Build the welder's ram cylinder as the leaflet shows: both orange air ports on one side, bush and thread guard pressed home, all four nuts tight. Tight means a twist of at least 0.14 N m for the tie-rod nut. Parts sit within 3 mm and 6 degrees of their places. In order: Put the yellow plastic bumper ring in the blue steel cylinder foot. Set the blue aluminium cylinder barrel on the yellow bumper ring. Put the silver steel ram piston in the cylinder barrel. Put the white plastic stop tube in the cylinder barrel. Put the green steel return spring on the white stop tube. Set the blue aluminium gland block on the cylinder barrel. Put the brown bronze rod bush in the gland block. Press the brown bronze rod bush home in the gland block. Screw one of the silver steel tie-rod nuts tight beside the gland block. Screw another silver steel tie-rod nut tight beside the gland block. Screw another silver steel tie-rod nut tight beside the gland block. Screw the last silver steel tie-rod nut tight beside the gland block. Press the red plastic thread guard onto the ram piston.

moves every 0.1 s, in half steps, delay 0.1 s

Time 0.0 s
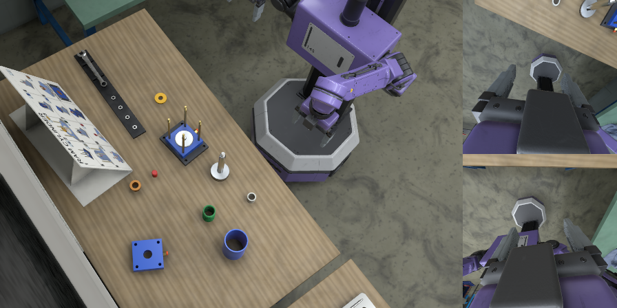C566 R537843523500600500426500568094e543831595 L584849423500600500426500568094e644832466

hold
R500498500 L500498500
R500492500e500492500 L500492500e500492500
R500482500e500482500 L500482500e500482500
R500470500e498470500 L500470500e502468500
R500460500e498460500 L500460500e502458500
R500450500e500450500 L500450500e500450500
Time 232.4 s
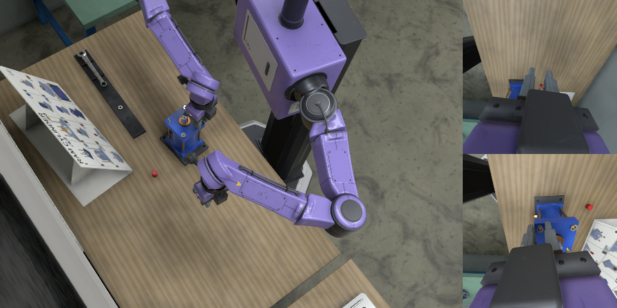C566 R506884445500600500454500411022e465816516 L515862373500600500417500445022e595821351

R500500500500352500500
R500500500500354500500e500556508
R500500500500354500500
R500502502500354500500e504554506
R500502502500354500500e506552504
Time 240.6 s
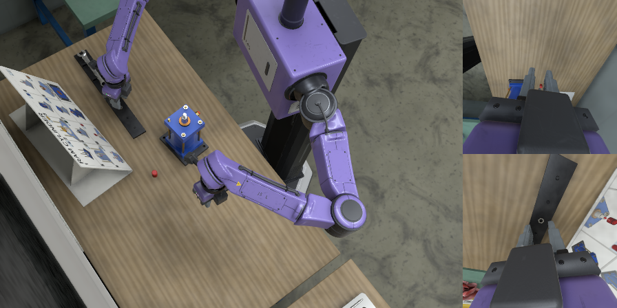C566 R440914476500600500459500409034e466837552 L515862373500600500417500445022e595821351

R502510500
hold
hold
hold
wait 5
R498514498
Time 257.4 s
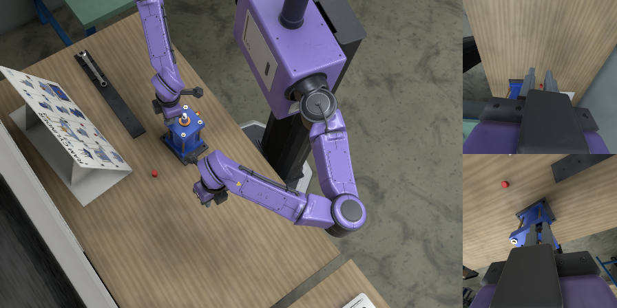C566 R483883445500600500480500598012e470790519 L515861374500600500417500445022e594821351

R500500500500640500500e533450478
R500498500500600500500
R500498500500556500500
hold
hold
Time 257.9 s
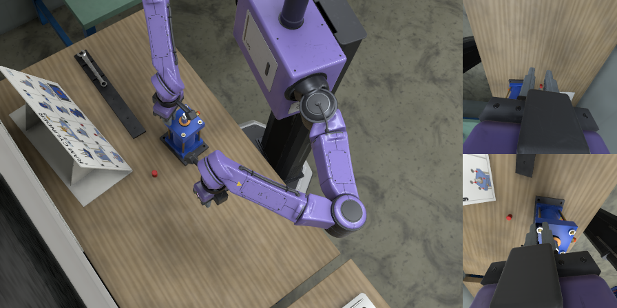C566 R483883445500600500552500585012e475783516 L515862373500600500417500445022e594821351

hold
hold
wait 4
R500496500500498500510
R500496500500488500500
R500498502500450500500e485518511
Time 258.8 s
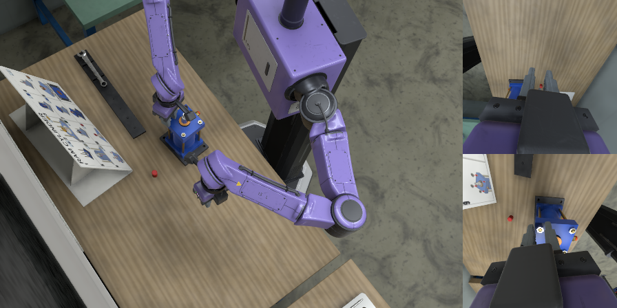C566 R482883445500600500552500585022e475783516 L515862373500600500417500445022e595821351

R500500502500406500500e473536519
R500502502500374500500
R498500500500360500500e467556524
R500500500500356500500
R500500500500354500500e473556522
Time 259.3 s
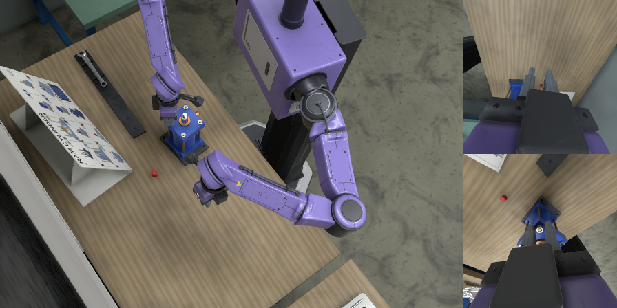C566 R482883446500600500475500597022e469792520 L515862373500600500417500445022e595821351

R500500500500352500500e475558521
R500500500500352500500
R500500500500354500500e481554515
R500500500500354500500
R500502500500354500500e487550511
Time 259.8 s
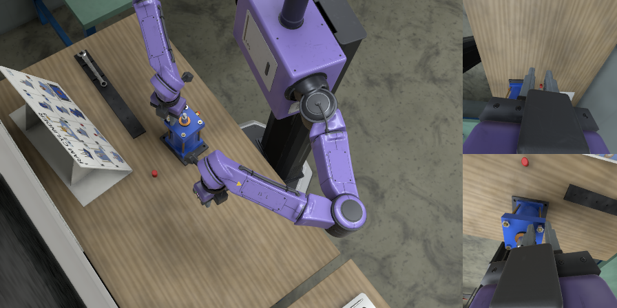C566 R482883446500600500404500527022e465802524 L515861373500600500417500445022e595821351

R500500500500352502500e489550509
R500500500500354502500
R500500500500354500500e491548512
R500500500500354500500
R500500502500352500500e493552512
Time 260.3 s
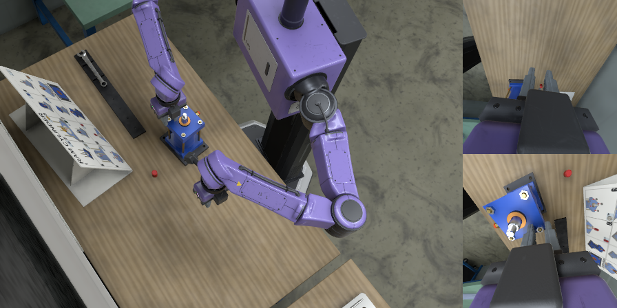C566 R483883445500600500428500431022e463812526 L515861373500600500417500445022e595821351

R500500500500352500500 Le500502500
R500502502500352500500
R500502500500354500500
R500500500500354500500e502544502
R500500500500354500500
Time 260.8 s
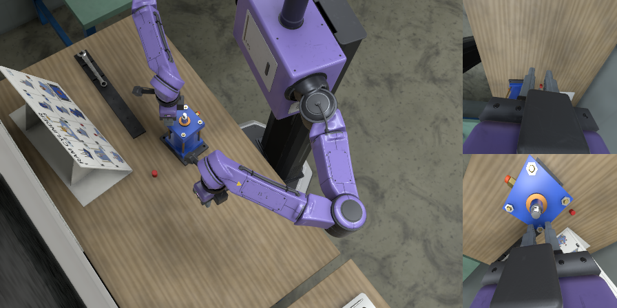C566 R482883446500600500523500403022e462821527 L515861373500600500417500445022e595821351

R500500500498354500500e504548502
R500500500498354500500
R500500500498356500500e506548502
R500500500500372502500
R500500500500396502500
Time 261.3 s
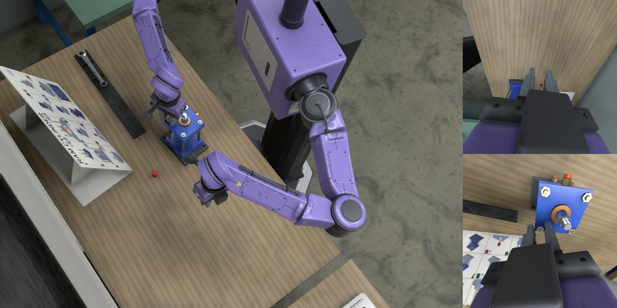C566 R482883445500600500595500468022e463831527 L515862373500600500417500445022e595821351

R500500500500434502500
R500498500500472500478
R500498502500514500500e500500500
R500498502500552500500
R500498502500590500500e496476500
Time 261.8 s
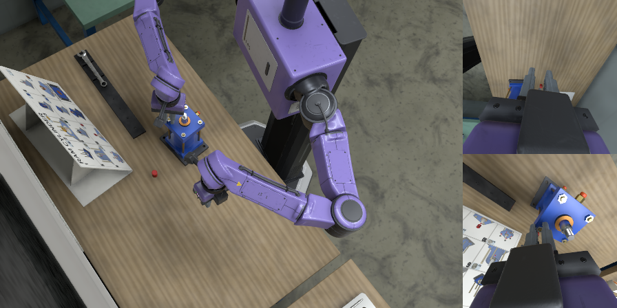C566 R482883445500600500599500485012e464832527 L515862373500600500417500445022e595821351

R500498500500620500500
R500498500500638500500e494458500
R500498500500644500500
R500498500500646500500e496458500
R500498500500648500500
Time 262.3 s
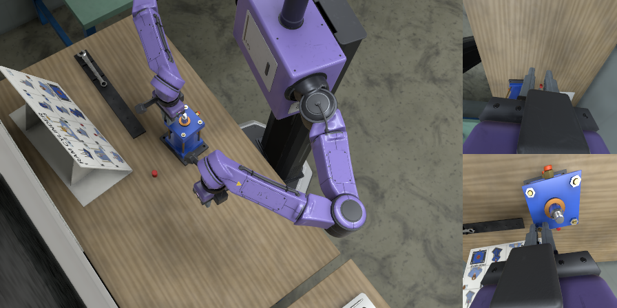C566 R482883445500600500548500412012e463824527 L515862373500600500417500445022e594821351

R500498500500648500500e498458498
R500498500500648500500
R500498500500648500500e502456494
R500498500500648500500
R500498500500648500500e504456492
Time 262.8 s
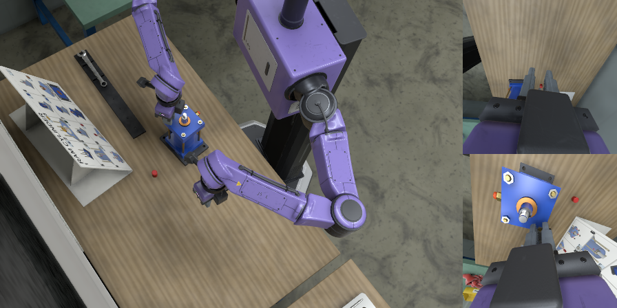C566 R482883446500600500448500414012e463814526 L515862374500600500417500445022e594822351

R500500500500648500500
R500500500500648500500e506456492
R500500500500648500500
R500500500500646500500e511456489
R500500500500646500500
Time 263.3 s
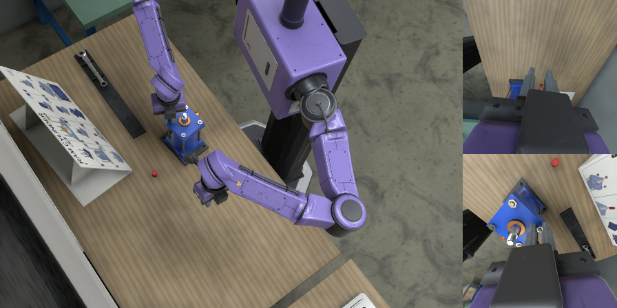C566 R482883446500600500400500502012e464804524 L515862374500600500417500445022e594821351

R500500500500648500500e513456491
R500500500500648500500
R500500500500648500500e519450485
R500500500500648500500
R500500500500648500500e525448481
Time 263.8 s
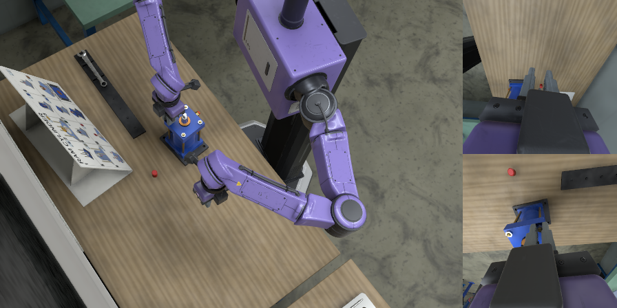C566 R483883446500600500451500587012e468794521 L515861374500600500417500445022e594821351

R500500500500648500500
R500500500500646500500e529450480
R500500500500640500500
R500500500500600500500
R500500500500556500500
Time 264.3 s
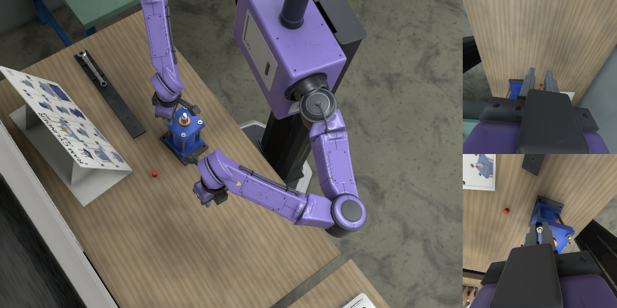C566 R483883445500600500545500589012e474784516 L515861373500600500417500445022e594821351

hold
hold
hold
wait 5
R500500500500498500510
R500500500500488500500e494508504
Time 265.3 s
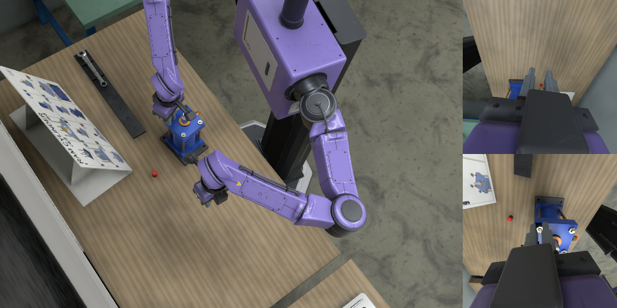C566 R483883445500600500553500585012e475783516 L515862373500600500417500445022e595821351

R500500500500450500500
R500502502500408500500e473540519
R500502502500374500500
R498500502500360500500e467556524
R500500500500354500500e469556522
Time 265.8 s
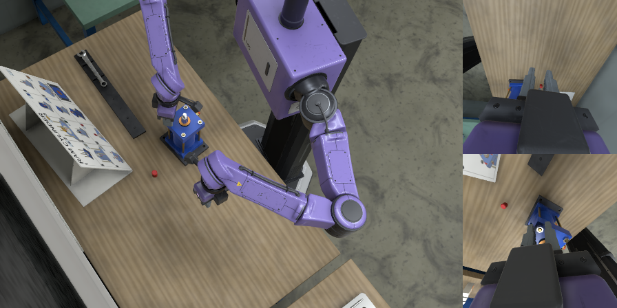C566 R483883446500600500495500600022e470789519 L515862373500600500417500445022e595821351

R500500500500354500500
R500500500500354500500e477554517
R500500500500354500500e479556517
R500500500500354500500
R500500500500352500500e485550513
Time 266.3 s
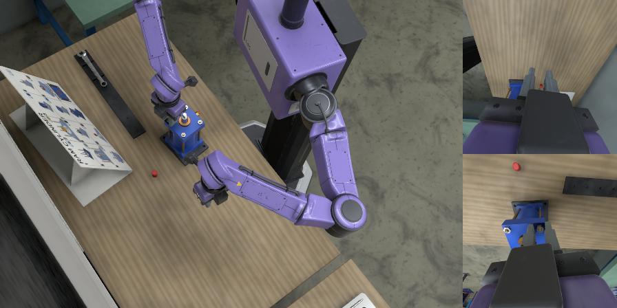C566 R483883446500600500412500547022e465801523 L515862373500600500417500445022e595821351

R500500500498352500500e487550513
R500500500498352500500e487554515
R500500500500354500500
R500500500500354502500e494546506
R500500500500354502500e493548510
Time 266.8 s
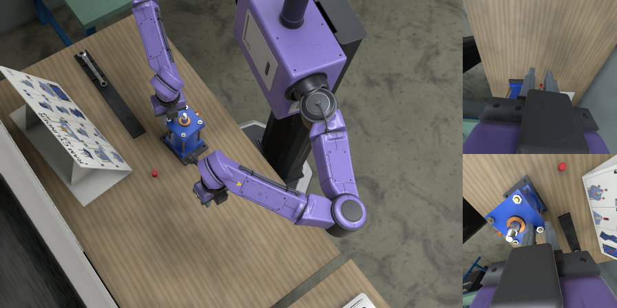C566 R483883446500600500415500447022e463810525 L515862373500600500417500445022e595821351

R500500500500354500500 Le498504500
R500500500500354500500
R500502500500354500500
R500500500500352500500e500544506
R500500500500352500500
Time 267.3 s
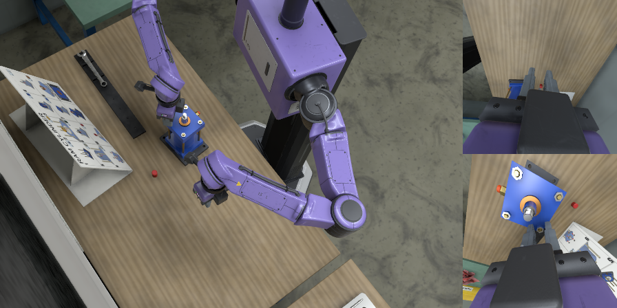C566 R483883445500600500502500400022e462820526 L515862373500600500417500445022e594821351

R500500500500352500500e502548506
R500500500498354500500
R500500500498354500500e504544506
R500500500500356500500e506544500
R500500502500374502500
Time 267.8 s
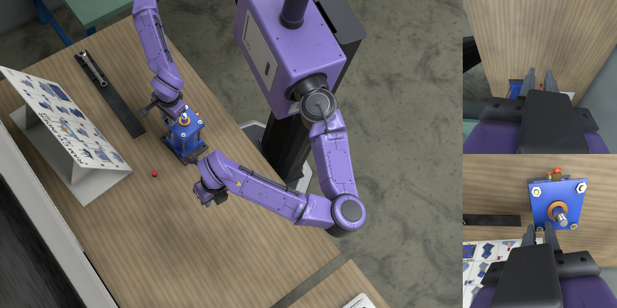C566 R483883445500600500587500451022e463829527 L515862373500600500417500445022e594821351

R500500500500398502500
R500500500500434500500
R500500500500470500478
R500502500500514500500e500500500
R500502500500552500500
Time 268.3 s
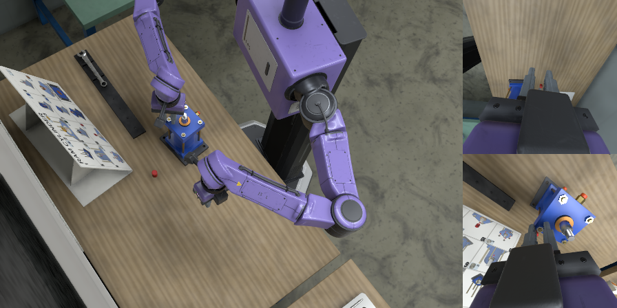C566 R483883445500600500600500493012e464832527 L515862373500600500417500445022e594821351

R500502500500590500500e496478502
R500502500500620500500e496472498
R500502500500638500500
R500502500500644500500e496462498
R500502500500646500500
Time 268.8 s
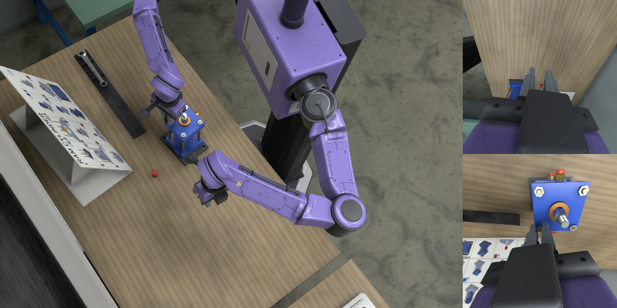C566 R482883445500600500565500424012e463826527 L515861374500600500417500445022e594821351

R500502500500648500500e498460496
R500502500500648500500 Le500504500
R500502500500648500500
R500502500500648500500
R500502500500648500500e502452494
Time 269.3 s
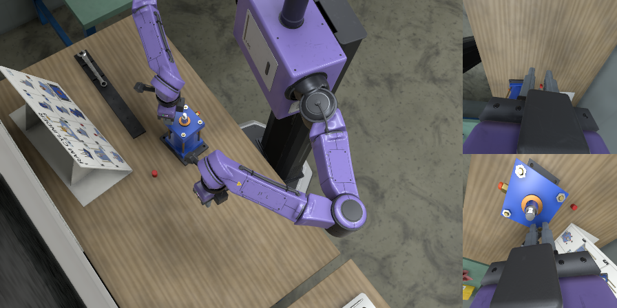C566 R482883446500600500467500406012e463817526 L515862374500600500417500445022e594821351

R500502500500648500500
R500502500500646498500e504460494
R500502500500646498500
R500502500500648500500e509456488
R500502500500648500500
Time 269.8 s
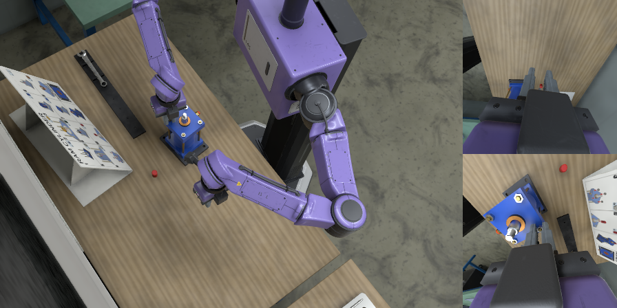C566 R482883446500600500402500481012e464807525 L515861374500600500417500445022e594821351

R500502500500648500500e511456491
R500502500500648500500
R500502500500648500500e515454487
R500502500500648500500
R500502500500648500500e521452483
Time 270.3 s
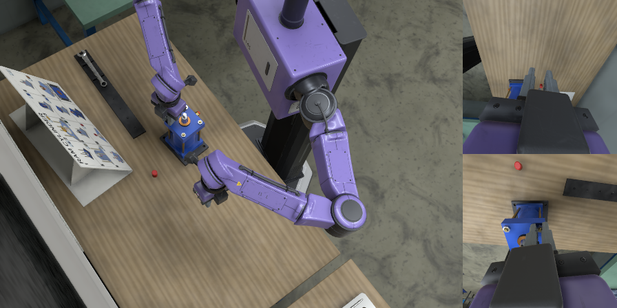C566 R483883446500600500434500575012e467797522 L515862374500600500417500445022e594821351

R500502500500646500500
R500502500500646500500e527450480
R500502500500646500500
R500502500500640500500e531450478
R500502500500602500500
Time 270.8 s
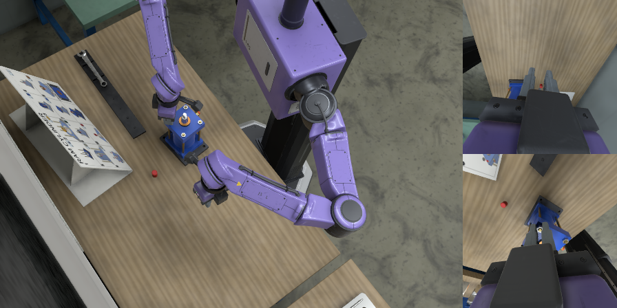C566 R483883445500600500531500595012e472786517 L515861373500600500417500445022e594822351

R500502500500558500500
hold
hold
hold
hold
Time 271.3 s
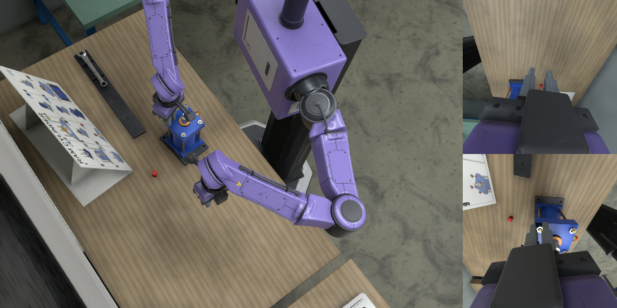C566 R483883445500600500554500584012e474784516 L515862373500600500417500445022e594821351

R500502500500496500510
R500502500500486500500
R500502500500448500500e483522511
R500500500500404500500
R500498500500372500500e467552524
R500500502500358500500
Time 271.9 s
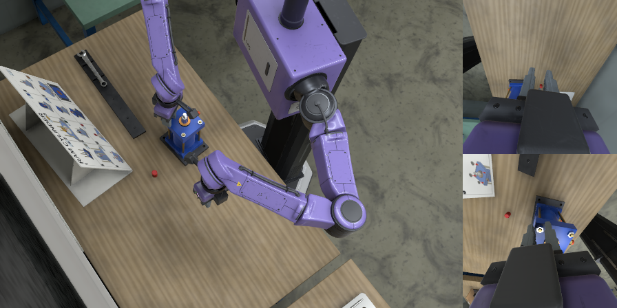C566 R483884445500600500525500597022e471788518 L515862373500600500417500445022e594821351

R500500500500354500500e471556524
R498500500500354500500
R498500500500354500500e477554519
R500500500500354500500
R500500500500354500500e481554517
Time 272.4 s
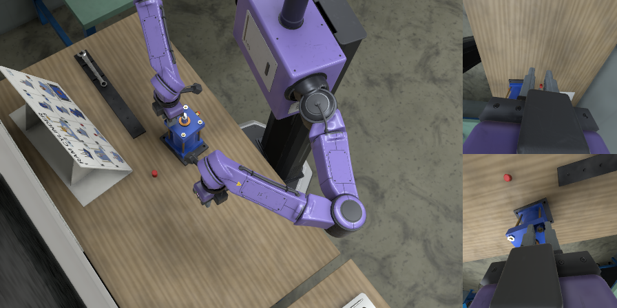C566 R482884445500600500430500571022e466799522 L515861373500600500417500445022e594821351

R500500500500354500500
R500500500500354500500e485554517
R500500500500352500500
R500500500500352500500e491550510
R500500500500352500500
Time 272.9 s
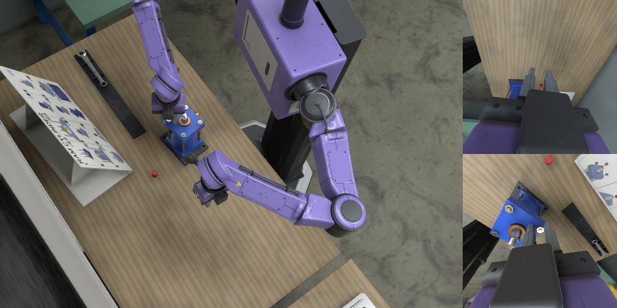C566 R483884445500600500403500476022e463809525 L515862373500600500417500445022e594821351

R500500500500354500500e493552512
R500500500498354500500
R500502500498354500500e495548510
R500500502500354502500e500546504
R500500500500352502500
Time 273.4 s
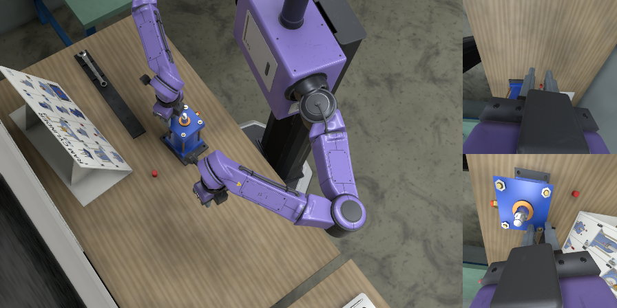C566 R482884445501600500471500404022e462819526 L515862373500600500417500445022e594821351

R500500500500352502500e502546502
R500502500500352500500
R500500500500354500500e504548502
R500500500500354500500
R500500502500358500500e506544502
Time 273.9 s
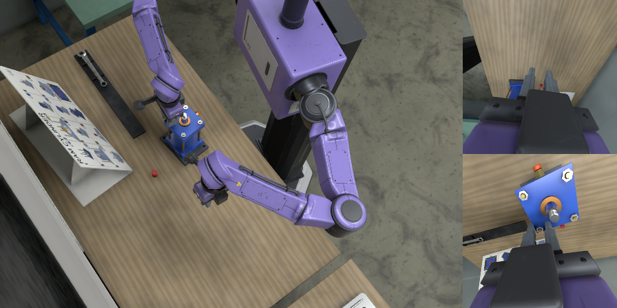C566 R483884445500600500568500427022e463828527 L515862373500600500417500445022e594821351

R500500502500374500500
R500500500500398500500
R500500500500434500500
R500500500500470500478e502512500
R500500500500512500500
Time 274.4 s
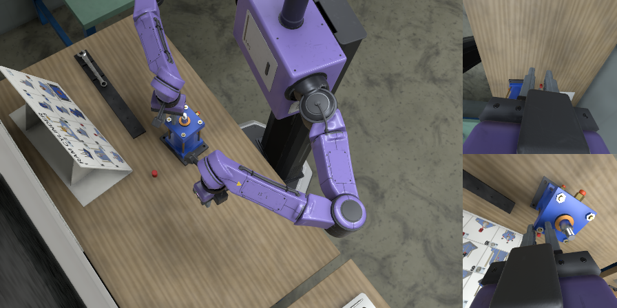C566 R482884445500600500600500493022e464833527 L515862373500600500417500445022e594821351

R500500500500550500500
R500500500500590500500e496476500
R500500500500620500500
R500500500500638500500e494462502
R500500500500646500500e496462498
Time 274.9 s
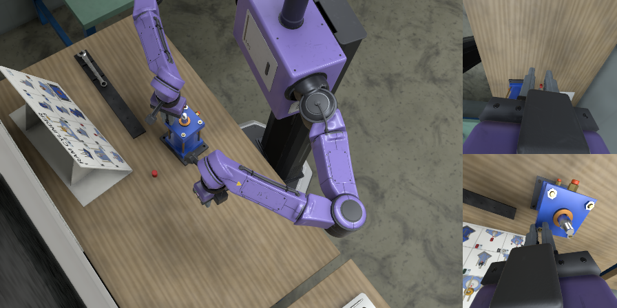C566 R482884445500600500585500447012e463828527 L515861374500600500416500445022e594821351

R500500500500648500500
R500500500500648500500e498460496
R500500500500648500500
R500500500500646500500e500456496 Le500498498
R500500500500646500500
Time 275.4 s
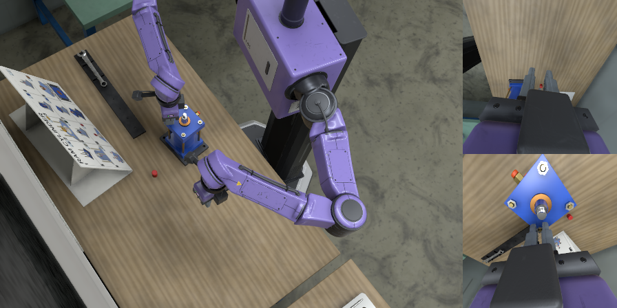C566 R482884445500600500497500400012e462819527 L515861374500600500416500445022e595821351

R500500500500648500500e502454494
R500500500500648500500e505454490
R500500500500648500500e504458494
R500500500500648500500
R500500500500648500500e509454488
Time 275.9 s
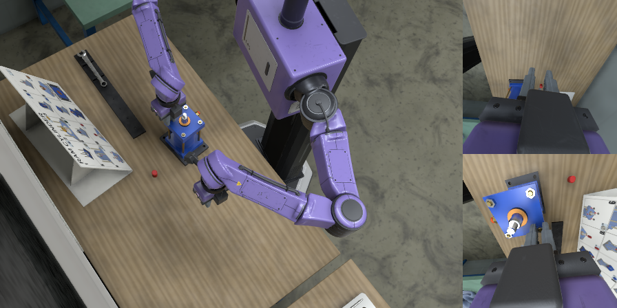C566 R482884446500600500412500452012e463810525 L515861374500600500417500445022e595821351

R500500500500648500500
R500500500500648500500e511456489
R500500500500648500500
R500500500500648500500e515454487
R500500500500646500500
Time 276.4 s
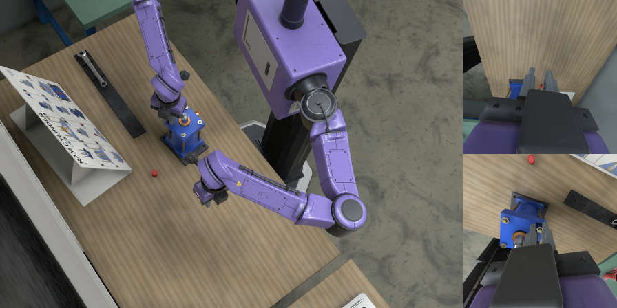C566 R482884446500600500414500552012e466800522 L515861374500600500417500445022e595821351

R500500500500646500500e521448485
R500500500500648500500e523448483
R500500500500648500500
R500500500500648500500e529448480
R500500500500640500500
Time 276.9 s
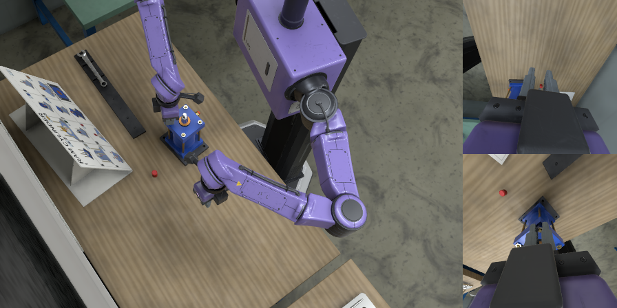C566 R483884445500600500501500600012e471789518 L515861374500600500417500445022e595821351

R500500500500602500500
hold
hold
hold
hold
